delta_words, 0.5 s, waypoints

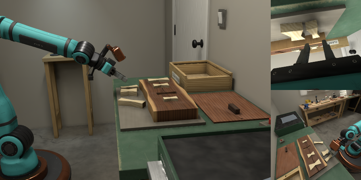R -70 332 1276, 76 61 20, -26 0 97, 37. Camera 411, -1 29 96, 100 4 0

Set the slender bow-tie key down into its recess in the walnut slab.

R right 24 down 38 away 7 tipaway 0
